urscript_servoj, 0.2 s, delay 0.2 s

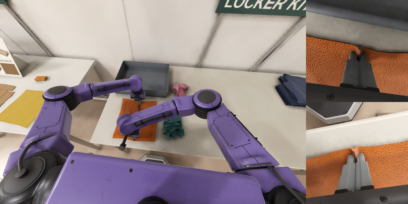R joints 83 -11 70 95 -74 -85 133, 272 145 837, 0 0 -100, -1 100 0, 4. L joints 77 38 82 90 -74 -89 -99, 519 159 837, 0 0 -100, 1 -100 0, 4. Torso joints 783. Base. Head 7 57. Camera 119 9 1486, 54 7 -84, 12 -99 0
servoj([1.4503, -0.1898, 1.2143, 1.6627, -1.2982, -1.4843, 2.3176]) # right
rq_move(244) # right
servoj([1.3452, 0.6640, 1.4367, 1.5728, -1.2946, -1.5532, -1.7289]) # left
rq_move(243) # left
set_torso([0.783])
set_base([0.000, 0.000, 0.0000])
set_head([0.1209, 0.9988])

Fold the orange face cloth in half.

servoj([1.5039, -0.1655, 1.2790, 1.7122, -1.2370, -1.5268, 2.3390]) # right
rq_move(255) # right
servoj([1.4202, 0.6820, 1.4306, 1.6228, -1.2300, -1.6242, -1.6781]) # left
rq_move(255) # left
set_torso([0.785])
set_base([0.000, 0.000, -0.0002])
set_head([0.1196, 0.9986])
